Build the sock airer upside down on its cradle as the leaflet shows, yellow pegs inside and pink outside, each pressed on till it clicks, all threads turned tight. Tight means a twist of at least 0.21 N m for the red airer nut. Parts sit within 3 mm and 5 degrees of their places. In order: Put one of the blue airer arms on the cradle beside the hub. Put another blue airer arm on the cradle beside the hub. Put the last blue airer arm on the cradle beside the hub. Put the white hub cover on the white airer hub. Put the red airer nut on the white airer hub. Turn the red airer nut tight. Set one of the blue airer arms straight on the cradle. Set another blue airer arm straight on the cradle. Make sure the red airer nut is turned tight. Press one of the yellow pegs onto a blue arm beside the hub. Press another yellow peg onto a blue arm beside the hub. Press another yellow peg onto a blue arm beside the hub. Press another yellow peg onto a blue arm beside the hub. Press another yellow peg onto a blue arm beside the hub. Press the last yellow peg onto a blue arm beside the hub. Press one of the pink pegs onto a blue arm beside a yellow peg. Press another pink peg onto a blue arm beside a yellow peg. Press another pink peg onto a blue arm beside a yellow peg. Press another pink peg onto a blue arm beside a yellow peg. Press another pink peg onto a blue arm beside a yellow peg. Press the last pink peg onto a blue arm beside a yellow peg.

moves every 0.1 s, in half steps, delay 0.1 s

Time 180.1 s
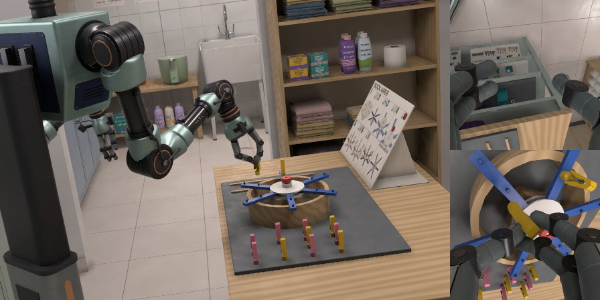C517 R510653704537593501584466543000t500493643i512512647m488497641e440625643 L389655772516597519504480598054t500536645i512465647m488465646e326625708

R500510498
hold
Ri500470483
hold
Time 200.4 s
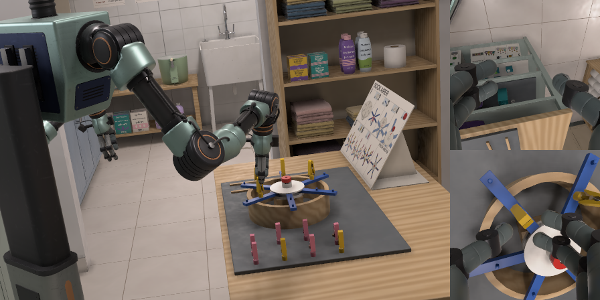C517 R513657681490597522509478597025t500478644i512524646m488517645e476613602 L389655772516597519504480598054t500536645i512465647m488465646e326625708

R511450415491458493500m500504501
R515482387489444492500
R517510373484436496500m500502500
R517528373480434499500m500501500
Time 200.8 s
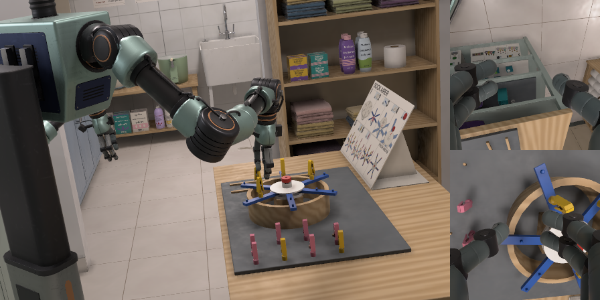C517 R516649662490599512477486596031t500476645i512524646m488523646e486597586 L389655772516597519504480598054t500536645i512465647m488465646e326625708

R516538379475436503500
R518544381473436504500
R515552387475436509500
R514558393481438510500
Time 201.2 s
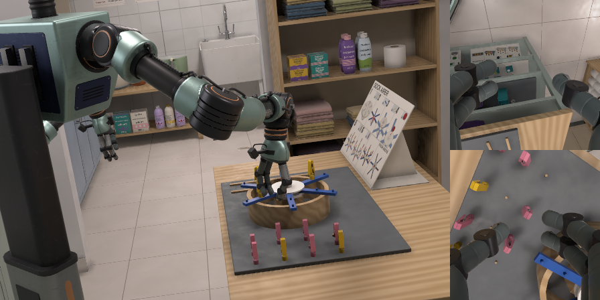C517 R520658637487599490437499578031t500476646i512524646m488524646e490581576 L389655772516597519504480598054t500536645i512465647m488465646e326625708

R510562411489452507500
R507558434496470503500
R501548464500486502500
R498532486
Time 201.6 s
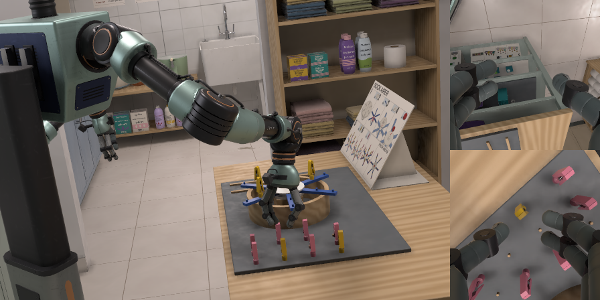C517 R522670621486597479417500556031t500476646i512524646m488524646e487583573 L389655771516597519504480598054t500536645i512465647m488465646e326625708

R498516500
R498504502498500498500
hold
hold
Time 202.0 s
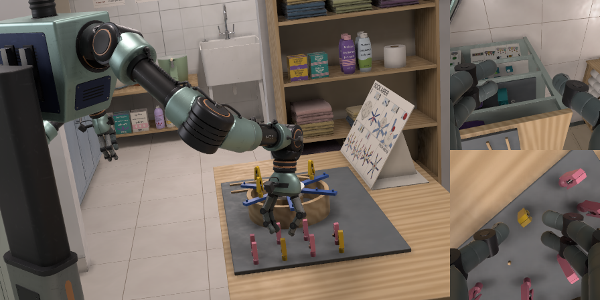C517 R522674620487597479416501555031t500476646i512524646m488524646e484588574 L389655772516597519504480598054t500536645i512465647m488465646e326625708

R498514500500492500500t500504500i500497500m500497500
R500530502500486500500t500505500i500496500m500496500
R498538502500488500500t500505500m500496500
R498532500t500505500i500496500m500496500
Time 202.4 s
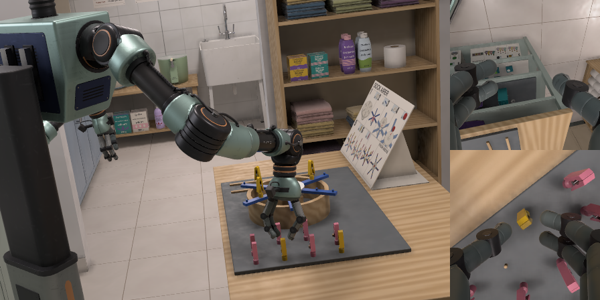C517 R522677620487597478414500551027t500478646i512523646m488522646e482592576 L389655772516597519504480598054t500536645i512465647m488465646e326625708

R498522500t500505500i500496500m500496500
R498510500t500505500i500496500m500496500
Rt500505500i500496500m500496500
Rt500505500i500496500m500496500
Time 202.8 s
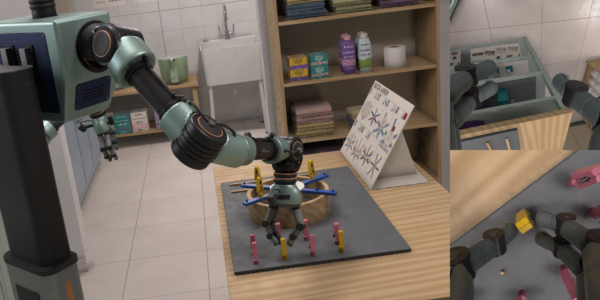C517 R522682620488597478413500549015t500485645i512518646m488517646e479597578 L389655772516597519504480598054t500536645i512465647m488465646e326625708

Rt500505500i500496500m500496500
R498498500t500505500i500496500m500496500
Rt500505500i500496500m500496500
Rt500500499i500501500m500496500
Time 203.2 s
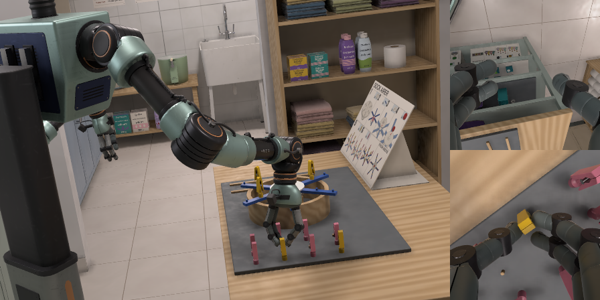C517 R522682620488597478413501549006t500490646i512514647m488512646e479597578 L389655772516597519504480598054t500536645i512465647m488465646e326625708

Rt500499499m500496500
R498496500m500496501
R498482500m500496500
R500462502502506498500m500498500
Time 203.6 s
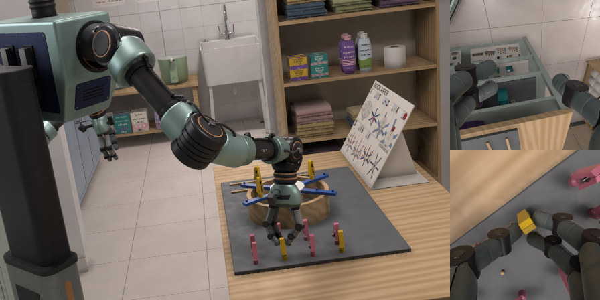C517 R522682620488597478413501549006t500489645i512516647m488508647e479597578 L389655772516597519504480598054t500536645i512465647m488465646e326625708

R510434519505528495500t500512495i500490497m500492496
R520420543508554489500t500502500i500497500m500497500
R532424565510578487500i500499500m500499500
R538440580514596488500t500510495i500489495m500492496
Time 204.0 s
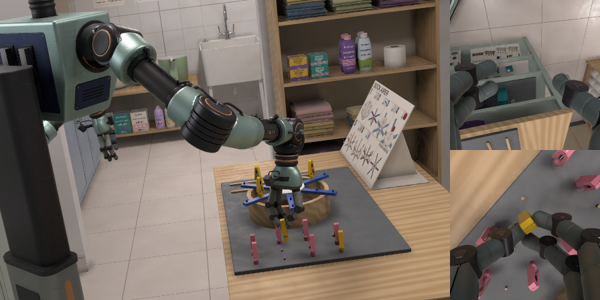C517 R525669626489598484428503569001t500491645i512515647m488503646e486587575 L389655772516597519504480598054t500536645i512465647m488465646e326625708

R543454588515604492500t500523486i500479490m500483490
R543464588515604496500t500528481i500475487m500479487
R544468593516606500500t500526483i500476488
R544472593516604504500i500475488
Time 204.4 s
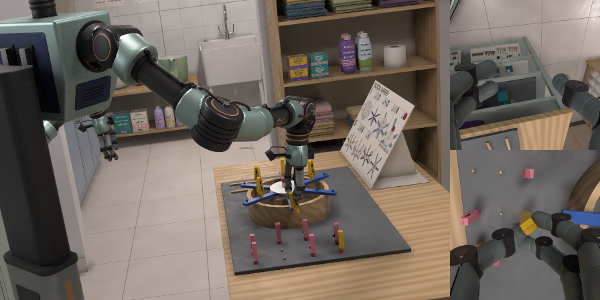C517 R535660644489599502492497600000t500494643i512514646m488498643e490589582 L389655772516597519504480598054t500536645i512465647m488465646e326625708

R546476593515604510500m500484491
R546478595514604514500
R546480595516602518500
R544484593514594518500
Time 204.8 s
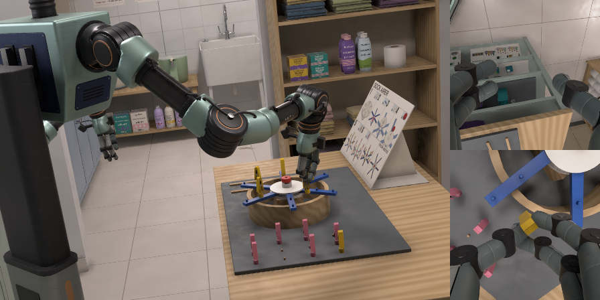C517 R545656664489597521561490578000t500494643i512514646m488497643e491598596 L389655772516597519504480598054t500536645i512465647m488465646e326625708

R539490582510568515500
R529496566507538509500
R517504541504516503500
R506512515t500524485i500474487
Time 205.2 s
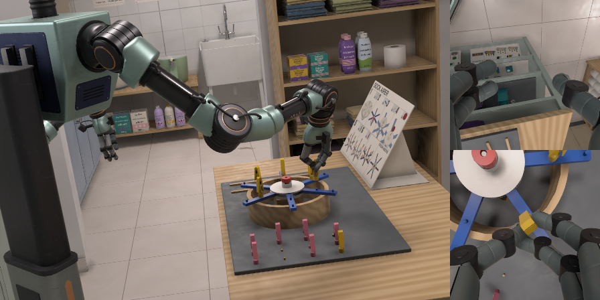C517 R553654680490594532589494546000t500494643i512514646m488497643e494601613 L389655772516597519504480598054t500536645i512465647m488465646e326625708

hold
R499502496
hold
hold
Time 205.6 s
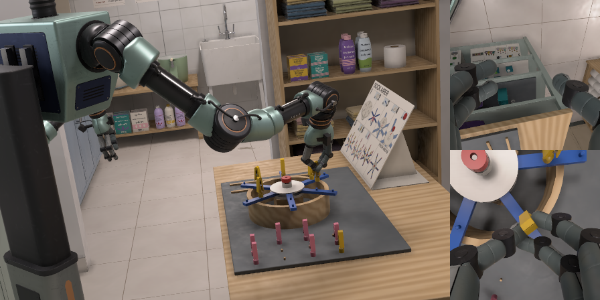C517 R554656681491594532589493545000t500494643i512514646m488497643e494602616 L389655772516597519504480598054t500536645i512465647m488465646e326625708

R494508499494502503500
R492516499487504504500
R492518501
R494516499
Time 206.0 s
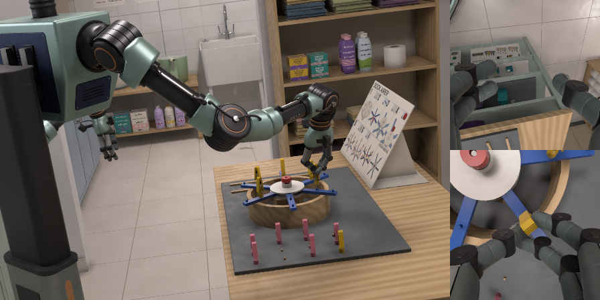C517 R553659681490596527590497544000t500494643i512514646m488497643e493602619 L389655772516597519504480598054t500536645i512465647m488465646e326625708

R496514497
R496514497
R496514497498500500500
R496518497498500502500
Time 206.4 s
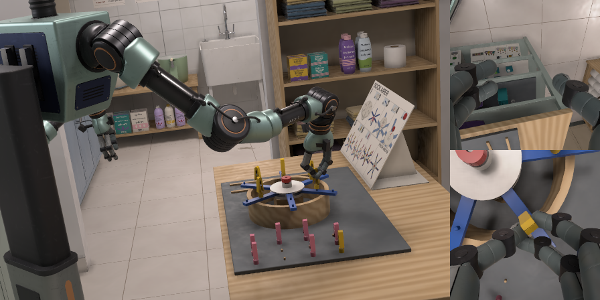C517 R553661681490596527590497544000t500494643i512514646m488497643e493603620 L389655772516597519504480598054t500536645i512465647m488465646e326625708

R496520497
R498524498
hold
R499514496
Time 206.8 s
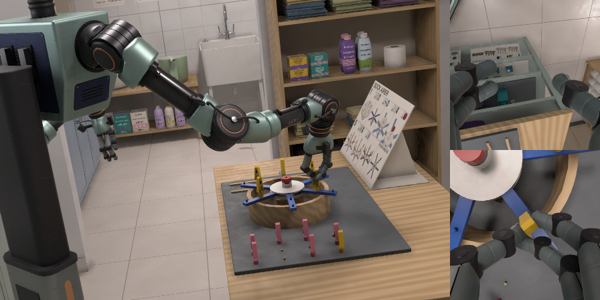C517 R553663681490596526590498544000t500495643i512514646m488497643e493603621 L388655772516597519504480598054t500536645i512465647m488465646e326625708

hold
hold
R498508500t500518490i500479491m500488493
R498500500500500500500t500506497i500493498m500496498
R498498500t500499500i500501500m500501500
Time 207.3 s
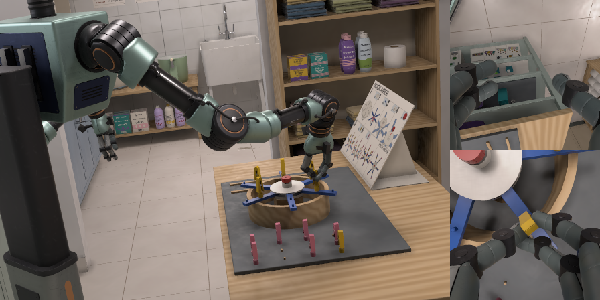C517 R553663681490596526590498544000t500495643i512514646m488497643e493603621 L388655772516597519504480598054t500536645i512465647m488465646e326625708

R498498500t500498500i500502500m500502500
Rt500498500i500503500m500503500
R496492499t500497500i500504500m500504500
R499476496t500487501i500513500m500519502
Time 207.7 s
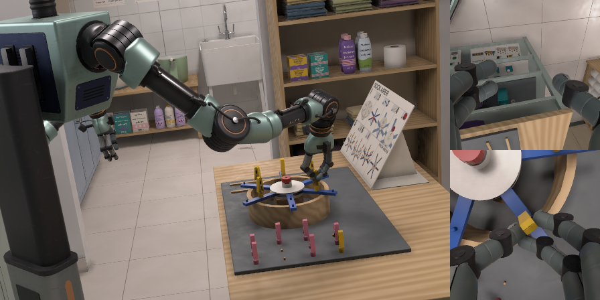C517 R553663681490596526590498544000t500492643i512516646m488500643e493603621 L389655772516597519504480598054t500536645i512465647m488465646e326625708

R506460489498502500500t500486502i500513500m500520503
R524466459494514499500t500488502i500508501m500519503
R540482425488530500500t500493501i500500501
R549498390482550500500i500496501m500506501
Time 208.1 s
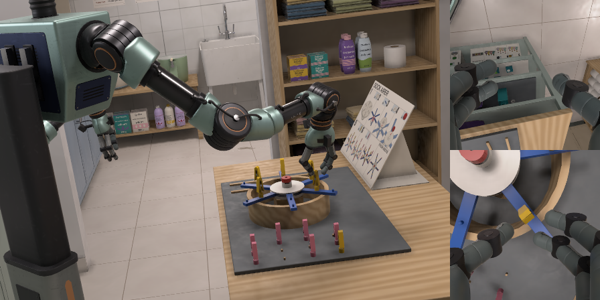C517 R555658678491596525591498541027t500479645i512528646m488518646e494602618 L389655772516597519504480598054t500536645i512465647m488465646e326625708

R543506373478564497500i500496500m500503500
R529514361477572493500
R511518358477574489500
R490524361480574487500
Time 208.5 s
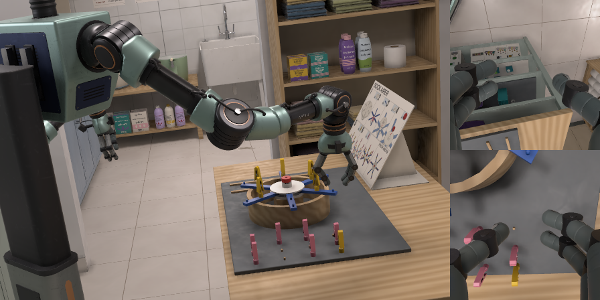C517 R564659653500599513600500501031t500476645i512525647m488523647e496596603 L389655772516597519504480598054t500536645i512465647m488465646e326625708

R473528369482570485500
R464538390488558486500
R465546415491544489500
R474544450497524496500
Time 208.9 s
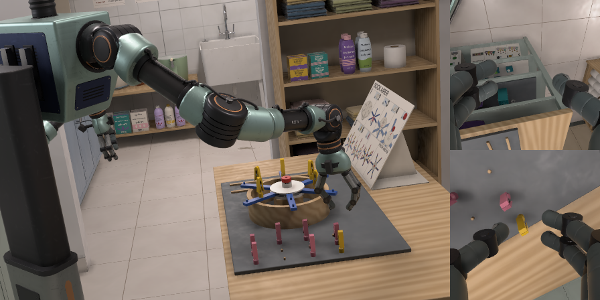C517 R560666626512599497589488455031t500475645i512524647m488524646e492587582 L389655771516597519504480598054t500536645i512465647m488465646e326625708

R487536480498510498500
R494520497
hold
hold
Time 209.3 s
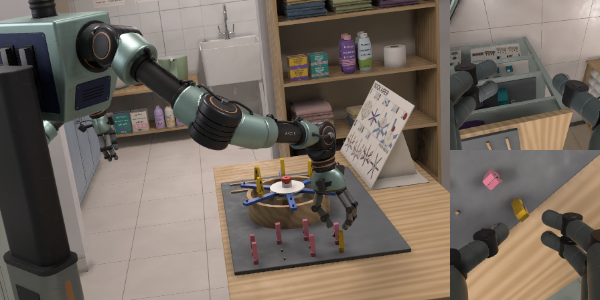C517 R557674620514599494582485446031t500475645i512524647m488524646e489588579 L389655772516597519504480598054t500536645i512465647m488465646e326625708

R496496497
hold
hold
R498514502500498500500t500504500i500494499m500495500
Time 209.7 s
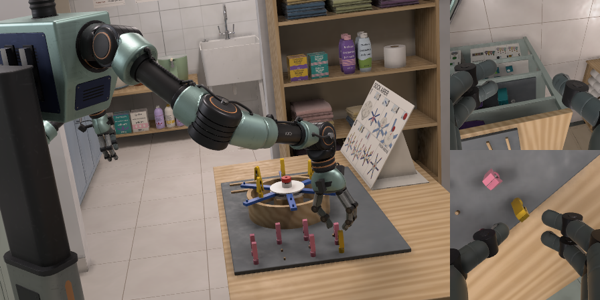C517 R557673619514599494583484446031t500475645i512524647m488524646e489588579 L389655772516597519504480598054t500536645i512465647m488465646e326625708

R498530502500496500500
R498536502500496500500t500504500i500494500
R498530500t500504500i500496500m500495500
R498520500t500504500i500496500m500495500
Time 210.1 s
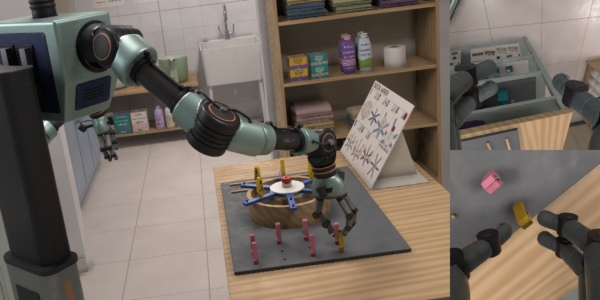C517 R557679620514599494584485447023t500479645i512519646m488519646e487593582 L389655772516597519504480598054t500536645i512465647m488465646e326625708

R498510500t500504500i500495500m500495500
R496502499t500504500i500495500m500495500
Rt500504500i500495500m500495500
Rt500504500i500495500m500495500
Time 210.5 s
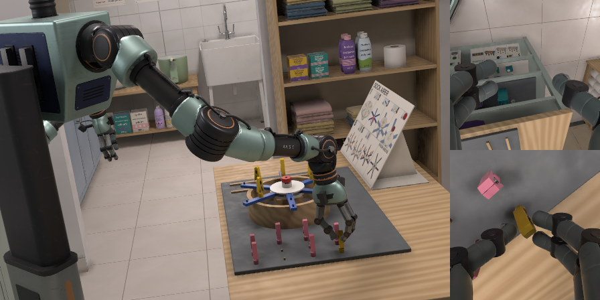C517 R558682620514599494584485448015t500483645i512515646m488515647e486595584 L389655772516597519504480598054t500536645i512465647m488465646e326625708

Rt500504500i500495500m500495500
Rt500504500i500495500m500495500
Rt500499500i500500499m500495500
R498494500t500501500i500498499m500499500
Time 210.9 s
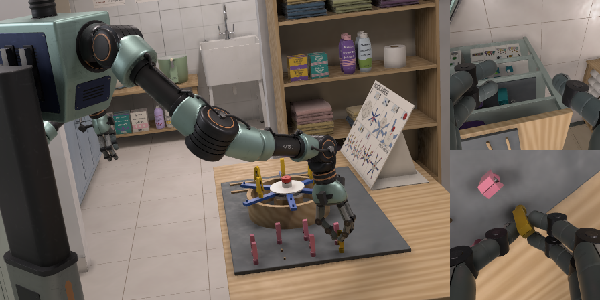C517 R557682620514599494584485448006t500487646i512511647m488509647e486595584 L389655772516597519504480598054t500536645i512465647m488465646e326625708

R498482500t500512494i500489495m500492496
R496466501502500498500t500525487i500480491m500484491
R490438511500500498500t500531480i500473486m500478487
R483414524498502498500t500527483m500484490
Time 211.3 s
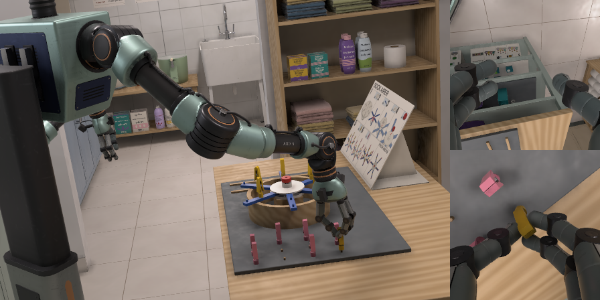C517 R557679620515599494584484448000t500490644i512511647m488501644e487592582 L389655772516597519504480598054t500536645i512465647m488465646e326625708

R469408552496504499500i500471484m500487492
R453412578t500524485i500470484
R444428600504502499500
R440444605511502493500
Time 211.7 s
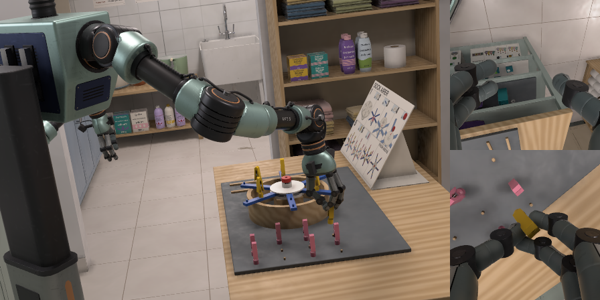C517 R552662630516598492583483446000t500492643i512512647m488496641e491583578 L389655771516597519504480598054t500536645i512465647m488465646e326625708

R435458610511504491500
R435468608505504493500
R437478607499504494500
R444488600494504497500
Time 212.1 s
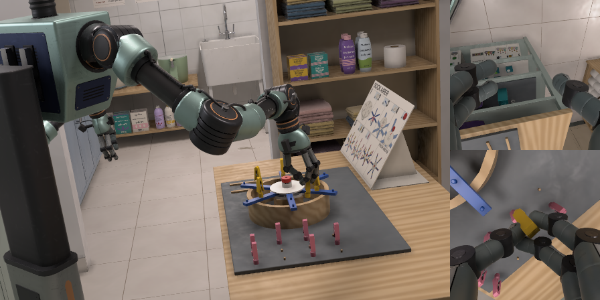C517 R540653652521598497581482444000t500492643i512512647m488496641e487595585 L389655772516597519504480598054t500536645i512465647m488465646e326625708

R455502581
R466514556498500500500
R481520524500500498500
R492518503t500524486i500469483
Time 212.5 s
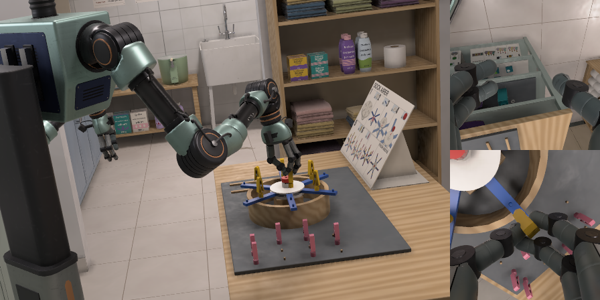C517 R532652668521598495579479443000t500492643i512512647m488496641e477614606 L389655772516597519504480598054t500536645i512465647m488465646e326625708

R499512496
hold
hold
hold
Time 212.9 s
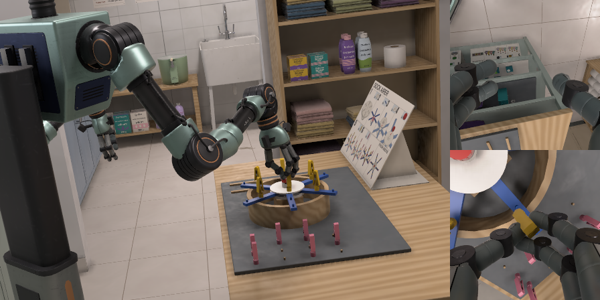C517 R530656670522597495579479443000t500492643i512512647m488496641e474616608 L389655771516597519504480598054t500536645i512465647m488465646e326625708

R498508502501498496500
R498518502501498492500
R498520500
R498518498
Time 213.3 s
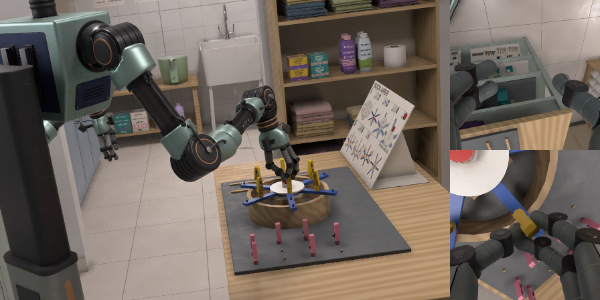C517 R531658670524597495579477443000t500492643i512512647m488496641e473616608 L389655772516597519504480598054t500536645i512465647m488465646e326625708

R500516498
R500514500
R498514498
R497516496500500502500t500523487i500468482
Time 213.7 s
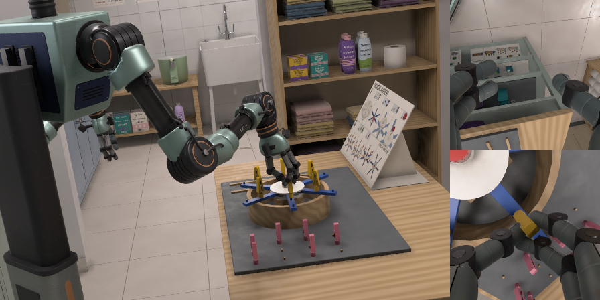C517 R531661670526597495579476443000t500492643i512512647m488496641e471617608 L389655772516597519504480598054t500536645i512465647m488465646e326625708

R499520494
R499522496
R499520496
R499514496
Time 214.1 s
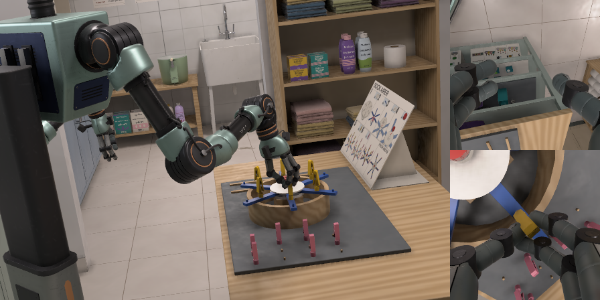C517 R531663670526597496579476443000t500493643i512512647m488496641e470618609 L388655772516597519504480598054t500536645i512465647m488465646e326625708

hold
hold
R498506498t500512494i500482492m500494496
R498500500t500499500i500499500m500499500
R500498500500500500500t500499500i500501500m500501500
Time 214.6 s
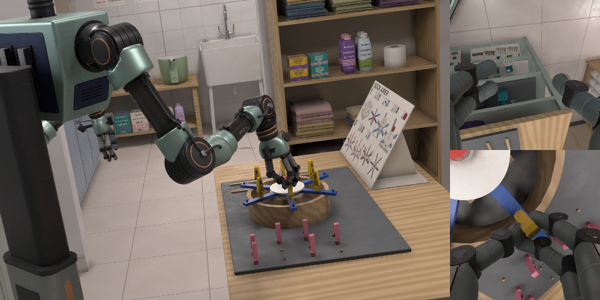C517 R531663670526597496579476443000t500493643i512512647m488496641e470618608 L388655772516597519504480598054t500536645i512465647m488465646e326625708

R500498500t500498500i500502500m500502500
R498496498t500497500i500503500m500504500
R496492497t500491501i500507499m500513502
R496476497t500486502i500512499m500521504
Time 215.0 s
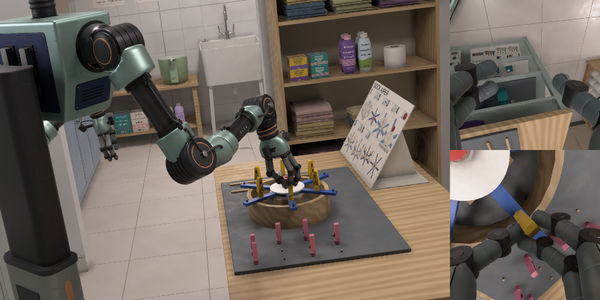C517 R531663670526597496579476443000t500490643i512515648m488499642e470618608 L389655772516597519504480598054t500536645i512465647m488465646e326625708

R495460495i500509499m500520504
R483458476498500502500i500505500m500515503
R472470452495500505500
R472494420495500507500t500498500i500499500
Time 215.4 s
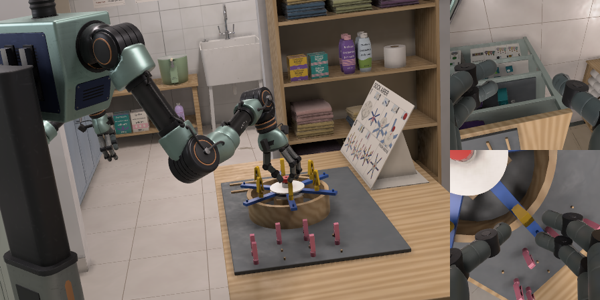C517 R530657669525597495579476444028t500477645i512525647m488519646e473616606 L389655772516597519504480598054t500536645i512465647m488465646e326625708

R487518397492500511500m500502500
R522542398490500513500
R554554416492500511500m500501500
R559558449495498509500
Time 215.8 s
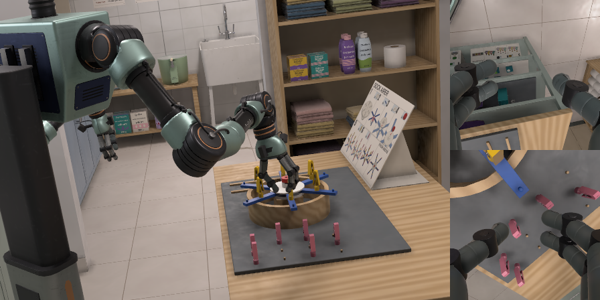C517 R528660651519598490581479445031t500475645i512524647m488523646e479604587 L388655771516597519504480598054t500536645i512465647m488465646e326625708

R548558472495498507500
R524546489
R507530495
R496512497
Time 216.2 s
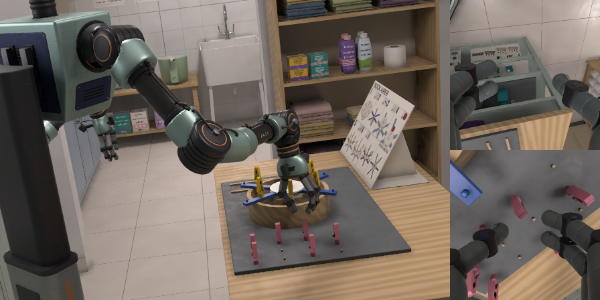C517 R538671643513598487582482446031t500475645i512524647m488523646e480604589 L389655772516597519504480598054t500536645i512465647m488465646e326625708

hold
hold
hold
hold
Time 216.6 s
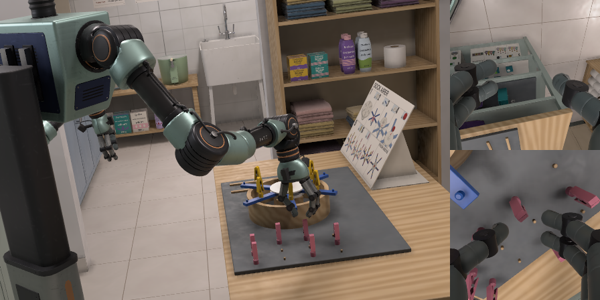C517 R537673643514598487582481446031t500475645i512524647m488523646e479605589 L389655771516597519504480598054t500536645i512465647m488465646e326625708

hold
R498514500500498500500t500504500i500495500m500496500
R496530497500496500500
R496538499t500504500i500495500
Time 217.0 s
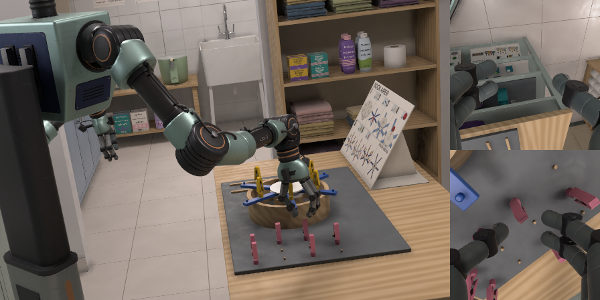C517 R538674643514598487582481447030t500476645i512523647m488523646e479606590 L389655772516597519504480598054t500536645i512465647m488465646e326625708

R498532500t500504500i500495500m500496500
R498520500t500504500i500495500m500496500
R498508500t500504500i500495500m500496500
R498502500t500504500i500495500m500496500
